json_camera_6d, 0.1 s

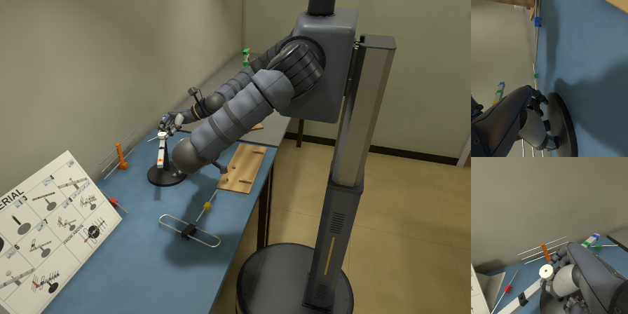R -265 -85 1235, -56 82 -13, -71 -39 59, 15, tips 15 28 125, 15 72 126, 6 43 75, -10 40 66, -21 39 60. L -232 47 1324, -75 58 33, 7 56 -83, 48, tips 10 -4 124, 12 -89 125, 6 -43 74, -9 -40 66, -21 -39 60. Camera 792, 0 -84 -55
{"right": {"position": [-0.265, -0.085, 1.235], "rotation": [-0.429, -0.425, -0.797, -0.706, -0.392, 0.589], "gripper": 0.015, "thumb": [0.015, 0.028, 0.125], "index": [0.015, 0.072, 0.126], "middle": [0.006, 0.043, 0.075], "ring": [-0.010, 0.040, 0.066], "little": [-0.021, 0.039, 0.060]}, "left": {"position": [-0.232, 0.047, 1.324], "rotation": [0.660, 0.598, 0.455, 0.066, 0.557, -0.828], "gripper": 0.048, "thumb": [0.010, -0.004, 0.124], "index": [0.012, -0.089, 0.125], "middle": [0.006, -0.043, 0.074], "ring": [-0.009, -0.040, 0.066], "little": [-0.021, -0.039, 0.060]}}

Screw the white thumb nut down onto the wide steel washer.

{"right": {"position": [-0.268, -0.083, 1.237], "rotation": [-0.460, -0.436, -0.773, -0.665, -0.408, 0.626], "gripper": 0.000, "thumb": [0.017, 0.050, 0.117], "index": [0.018, 0.048, 0.119], "middle": [0.006, 0.043, 0.072], "ring": [-0.010, 0.040, 0.064], "little": [-0.021, 0.039, 0.058]}, "left": {"position": [-0.234, 0.064, 1.329], "rotation": [0.680, 0.595, 0.429, 0.059, 0.539, -0.840], "gripper": 0.045, "thumb": [0.026, -0.007, 0.125], "index": [0.022, -0.089, 0.126], "middle": [0.006, -0.044, 0.074], "ring": [-0.009, -0.040, 0.066], "little": [-0.021, -0.039, 0.060]}}
